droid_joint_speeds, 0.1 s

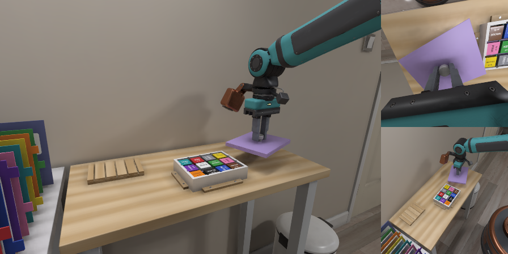R joints 5 2 110 0 68 -1, 655 -50 85, 0 0 -100, 6 100 0, 24. Camera 234 504 294, 80 -54 -27, -56 -83 1

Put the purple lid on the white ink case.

[-0.37, 0.02, -0.08, 0.07, 0.07, 0.82, 1.00]
